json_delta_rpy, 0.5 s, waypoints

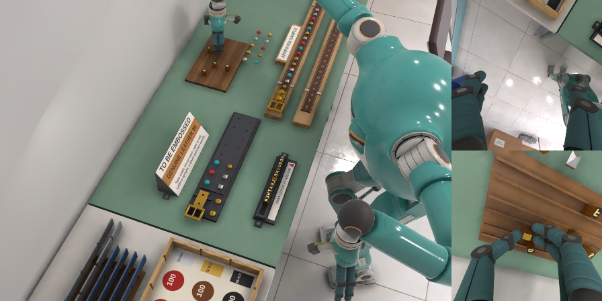R 533 -517 40, 1 4 -100, 2 100 4, 17, tips 0 -17 146, 12 17 146, -12 17 147. L 330 480 234, 0 0 -100, 0 -100 0, 126, tips 0 75 145, 12 -74 147, -12 -74 147. Base. Camera 634 978 1394, -5 -60 -80, -100 9 0

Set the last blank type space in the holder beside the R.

{"right": {"position": {"x": 0.6, "y": 0.3, "z": -5.6}, "grip": 0.13, "thumb": {"thumb_x": 0.0, "thumb_y": -0.1, "thumb_z": 0.0}, "index": {"index_x": 0.0, "index_y": 0.1, "index_z": 0.2}}, "left": {"position": {"x": -0.1, "y": 0.0, "z": 0.0}}, "base": {"forward": -0.1, "left": -0.1, "turn_left": 0.0}}
